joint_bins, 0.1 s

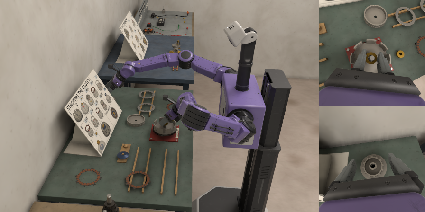R joints 106 30 55 51 94 41 9, 801 -304 73, 71 4 -70, 6 -100 0, 94. L joints 127 34 65 134 53 63 62, 422 8 75, 54 -30 -79, -51 -86 -1, 34. Torso joints 615. Base. Camera 332 1481 1065, 7 -85 -52, -100 -8 1

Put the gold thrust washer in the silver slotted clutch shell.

129 128 128 129 128 128 129 255 127 128 127 129 124 128 131 66 128 128 128 128
